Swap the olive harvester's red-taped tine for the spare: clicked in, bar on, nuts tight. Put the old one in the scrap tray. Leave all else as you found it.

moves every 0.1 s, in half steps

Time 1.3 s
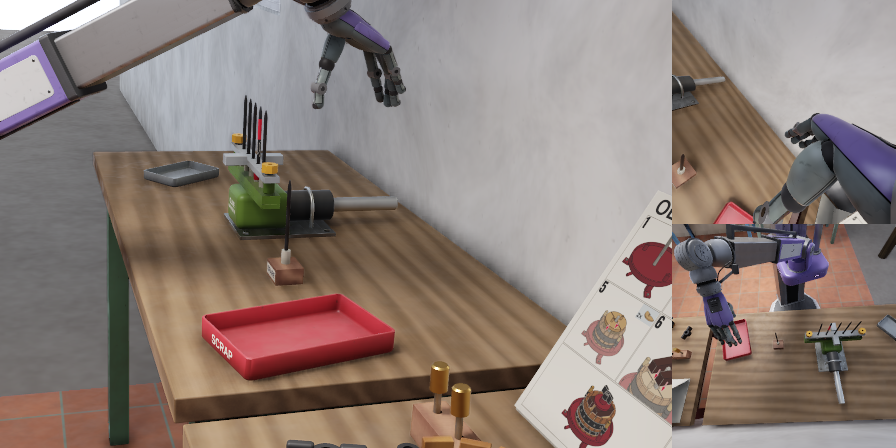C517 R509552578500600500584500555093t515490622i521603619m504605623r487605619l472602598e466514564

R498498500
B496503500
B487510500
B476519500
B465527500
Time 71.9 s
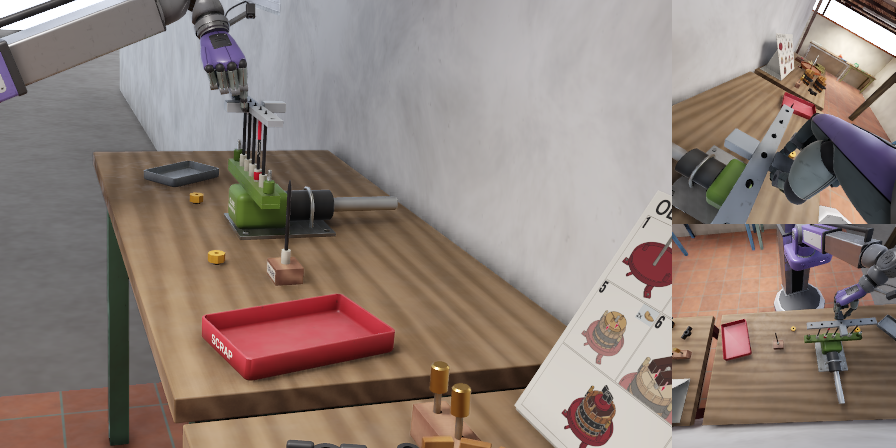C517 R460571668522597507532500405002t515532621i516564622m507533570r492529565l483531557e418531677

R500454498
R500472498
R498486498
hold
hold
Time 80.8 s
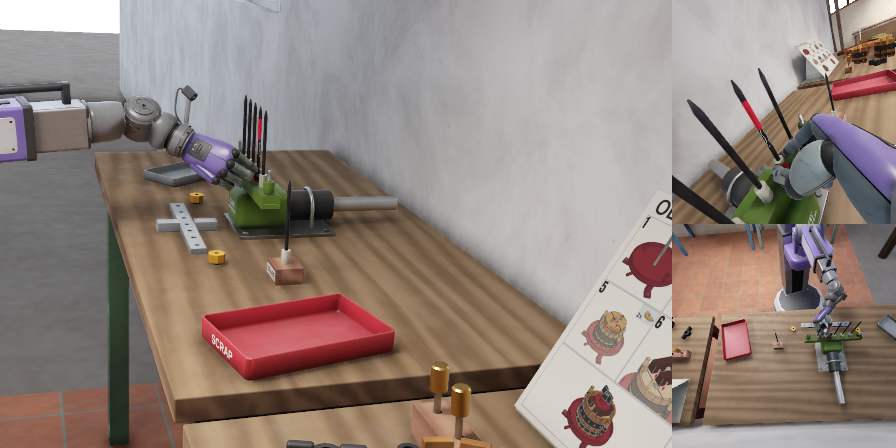C517 R469603661572550548555500416000t515538621i516561622m507534581r492530574l484530565e394582647

R498496498m500499496r500499496l501499496
R498494498m500499496r500499496l501500496
R498490498m500499496r500499496
R498488498m500499496r500499496l500500498
R500490498t507540474m500499496r500499496l500500498
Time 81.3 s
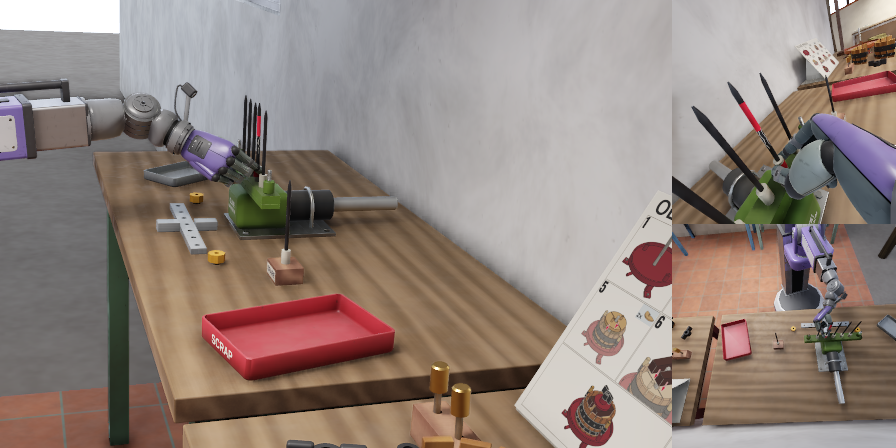C517 R469601660572550548555500416000t515537621i516560622m507532576r492529569l484530559e394581647

R500490498m500499496r500499496
hold
Rm500500497r500500497l500501499
hold
hold
R498488498m500501498r500501498
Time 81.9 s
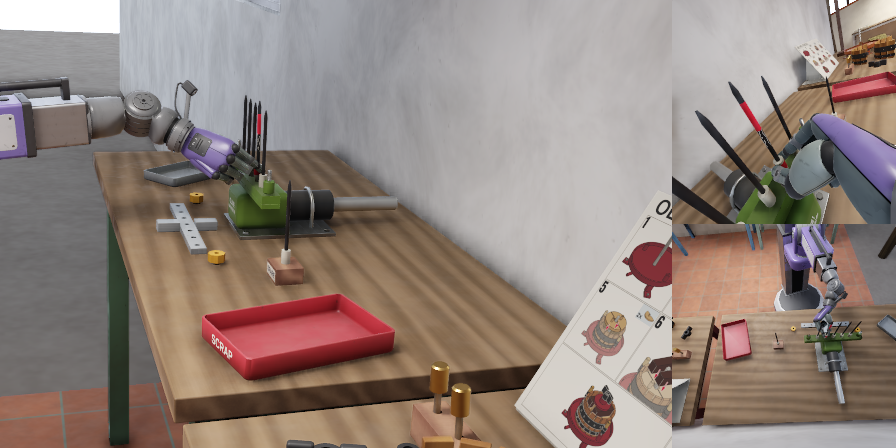C517 R469600660572550548555500416000t515537621i516560622m507532571r492528565l483531557e394580647

R496480497
R485480490
R472486482
R463490474
R460492472
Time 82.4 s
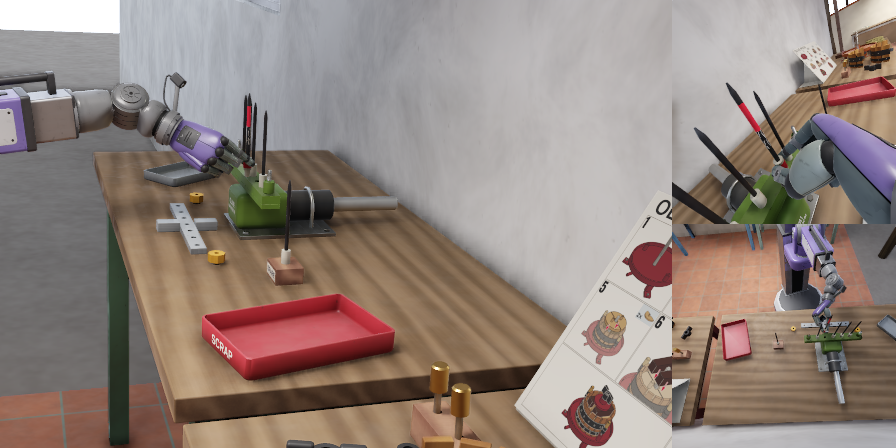C517 R463597657572550547555500416000t515537621i516560622m507533570r492529564l483531557e389577645

R465494475
R473496480
R483498489
hold
hold
hold
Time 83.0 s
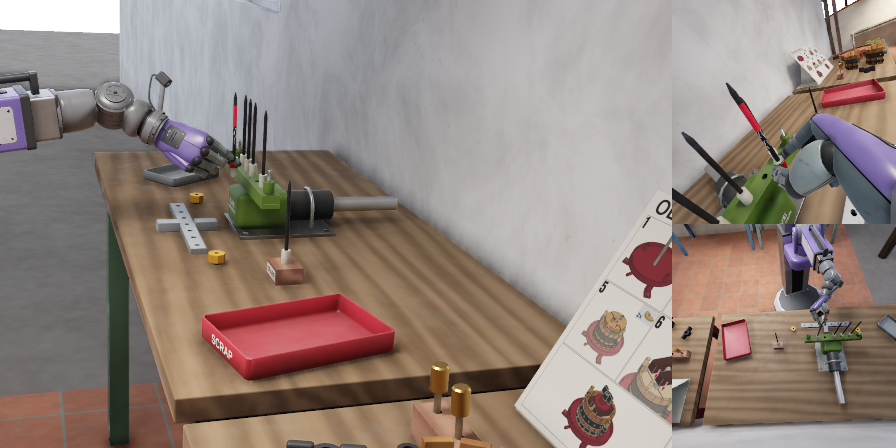C517 R458596654572550547555500416000t515537621i516560622m507533570r492529564l483531557e383577641

R500498498
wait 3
R502498486497500504500
R506496471495498509500
R512494445487498516500
R518494424482500524500
